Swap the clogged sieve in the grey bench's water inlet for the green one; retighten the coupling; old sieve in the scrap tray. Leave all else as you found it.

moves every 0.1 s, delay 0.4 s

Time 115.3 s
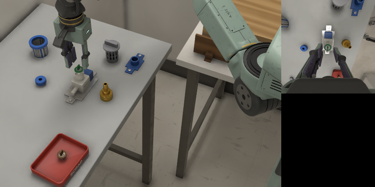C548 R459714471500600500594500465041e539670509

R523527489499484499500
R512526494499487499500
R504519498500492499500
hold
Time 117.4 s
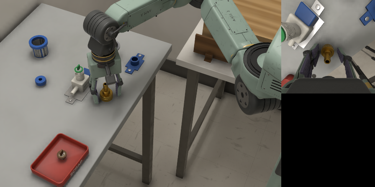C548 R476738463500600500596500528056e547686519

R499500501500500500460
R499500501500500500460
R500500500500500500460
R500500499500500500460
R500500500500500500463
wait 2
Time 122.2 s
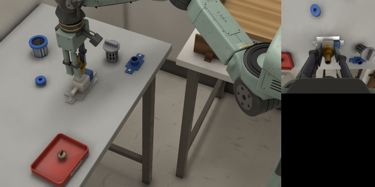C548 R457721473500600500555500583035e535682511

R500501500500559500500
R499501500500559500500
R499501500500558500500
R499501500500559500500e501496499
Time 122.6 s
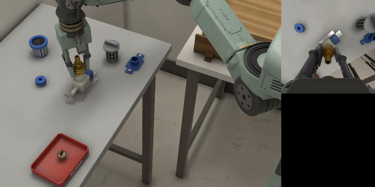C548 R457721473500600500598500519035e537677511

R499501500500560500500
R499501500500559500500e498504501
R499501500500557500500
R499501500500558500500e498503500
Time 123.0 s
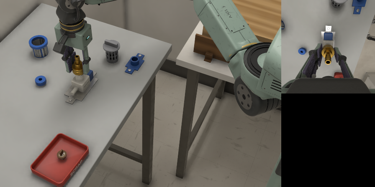C548 R457721473500600500586500449035e538672509

R499501501500559500500e498502500
R499501501500558500500e499501500
R499501501500559500500e498502500
R499501501500558500500
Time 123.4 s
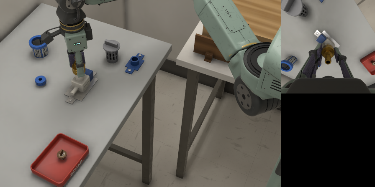C548 R457721473500600500509500400035e539672509

R499501501500558500500e499503501
R499501501501558500500e500502501
R499501501500558499500e500498499
R499501502500557499500e499501500
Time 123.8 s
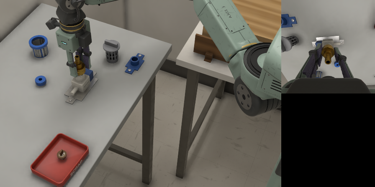C548 R457721473500600499432500427035e539672509

R500501502501559499500
R500501502501558499500
R500501501501555499500e500498499
R500501501501536499500
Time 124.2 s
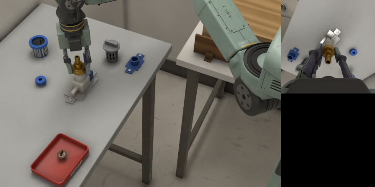C548 R457721473500600499400500501035e539672509

hold
R500500501500503500500
hold
hold
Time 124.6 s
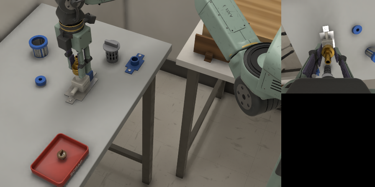C548 R456721473500600500424500565035e539670509

R500501501500499500510
R500501501500499500509
hold
hold
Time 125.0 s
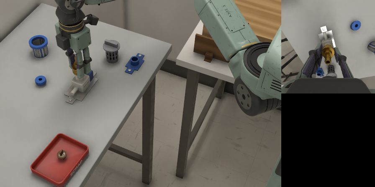C548 R456721473500600500426500568035e539670509

R500499500500496500500
R500500500500478500500e497510503
R500500500500458500500
R500501500500446500500
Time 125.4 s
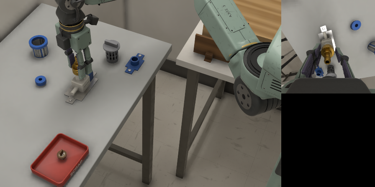C548 R456721473500600500426500567044e539671509

R500500500500444500500
R500500500500444500500
R500500500500445500500
R500500500500444500500
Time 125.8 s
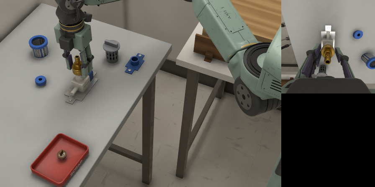C548 R456721473500600500403500523044e537675510

R500500500500443500500e498506501
R500500499500444500500e499501500
R500499500500445500500
R500500500500445500500e499505501
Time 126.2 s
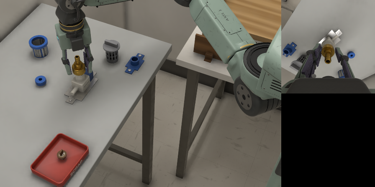C548 R457721473500600500416500446044e536680511

R500500500500443500500e502498500
R500500500500443500500
R500499500500444500500e499501500
R500500500500444500500e502497500
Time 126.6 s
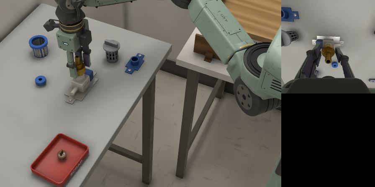C548 R456721473500600500479500402044e535682512

R500500500500445500500
R500500500500445500500e499502500
R500500500499443500500e502497500
R500500500500443500500
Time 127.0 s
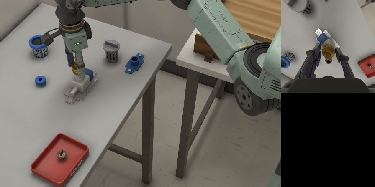C548 R456721473500600500557500418044e535681511

R500499500500445500500
R500500499500444500500e500499500
R500501500500443500500
R501500500500444500500e501502501
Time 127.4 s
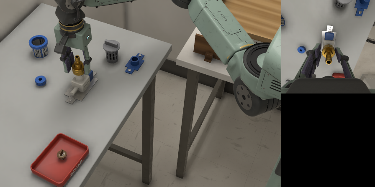C548 R457721473500600500599500483044e536681511

R500500500500449500460e501496499
R500500500500466500460e503490498
R500499500500488500460
R500500500500499500461
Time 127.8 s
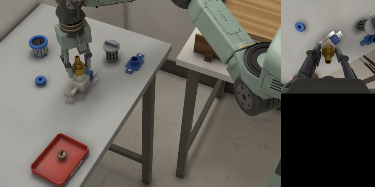C548 R457721473500600500581500558044e535682512

R500500501500501500500
hold
hold
hold
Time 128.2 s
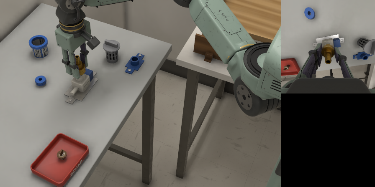C548 R457721473500600500561500579035e536680511

hold
R500500501500522500500
R500500501500545500500
R500500501500556500500
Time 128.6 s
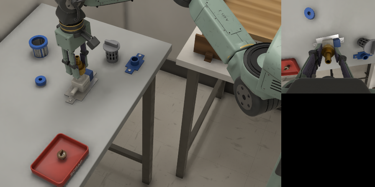C548 R457721473500600500561500579035e536680511

R500500501500557500500
R500500501500557500500
R500500501500557500500e502491497
R500500501500556500500e500497499
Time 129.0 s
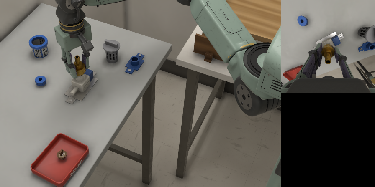C548 R457721473500600500591500541035e537676511

R499500501500556500500
R499500500500557500500e500500500
R499500501500556499500
R499500501500557499500e498502500
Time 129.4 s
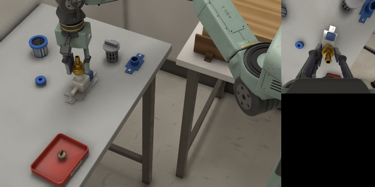C548 R457721473500600500593500463035e538673510

R499500501500556500500e499503501
R499500501500556500500
R499500501500557500500e500500500
R499500501501557500500e500500500
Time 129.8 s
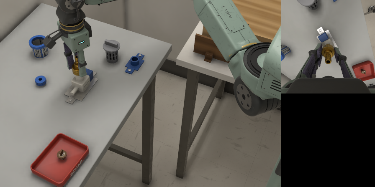C548 R457721473500600500537500407035e538672509

R499500501501556500500e500503501
R499500501501556500500e499501500
R499500501501556500500e500499499
R499500501501556500500e499501500
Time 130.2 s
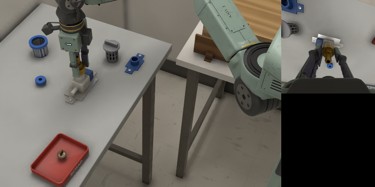C548 R457721473500600500460500408035e538672509

R499500501501557500500
R499500501500557500500e498502500
R499500501500557499500e499501500
R499500501500556499500
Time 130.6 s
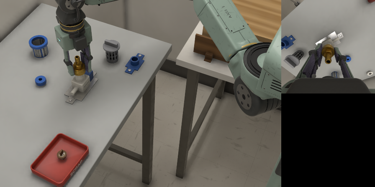C548 R457721473500600500407500464035e538672510

R499500501501552500500
R499500501501534500500
R499500501500514500500
hold
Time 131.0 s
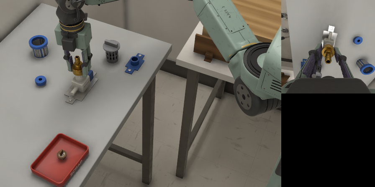C548 R457721473500600499410500543035e539671509

hold
R500500500
hold
hold
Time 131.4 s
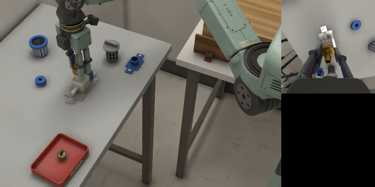C548 R457721473500600500427500568035e540668508

hold
R500500500500500500510
R500500500500500500509
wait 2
R500500500500498500500
R500500500500482500500
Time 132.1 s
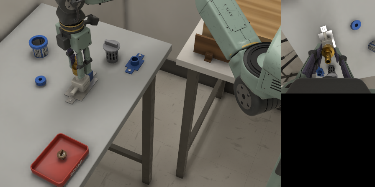C548 R457721473500600500427500568042e540668508

R499500501500461500500
R499500500500447500500
R500500500500443500500
R501500500500444500500
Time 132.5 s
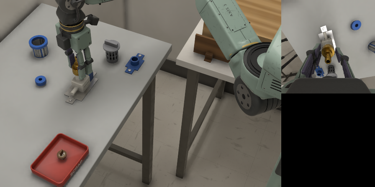C548 R457721473500600500421500562044e539669508

R500500500500444500500
R500500500500443500500
R500500500500444500500e494516503
R500500500500444500500
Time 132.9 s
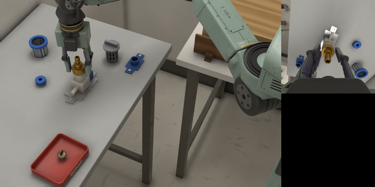C548 R457721473500600500401500489044e538675510

R500501500500444500500e497508501
R500500500500444500500e501499500
R500500500500443500500
R500499500500444500500e500500500
